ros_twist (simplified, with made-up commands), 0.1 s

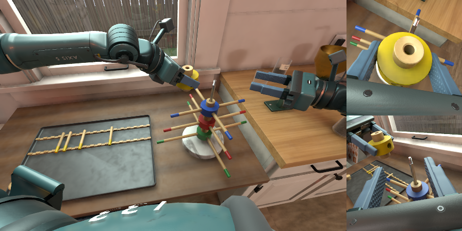R 542 -54 376, 19 98 -7, 98 -19 -1, 56. L 512 137 361, 60 -53 -60, -66 -75 0, 67. Base. Head 21 45. Camera 106 29 619, 66 25 -71, 36 -93 0

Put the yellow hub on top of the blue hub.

right_twist: {linear: {x: 0.000, y: 0.000, z: 0.000}, angular: {x: 0.00, y: 0.00, z: 0.00}}
right_gripper: {position: 0.056}
left_twist: {linear: {x: 0.115, y: -0.148, z: 0.076}, angular: {x: -0.01, y: -0.03, z: -0.07}}
left_gripper: {position: 0.055}
cmd_vel: {linear: {x: 0.000, y: 0.000}, angular: {z: 0.00}}
head: {pan: 0.00, tilt: 0.00}
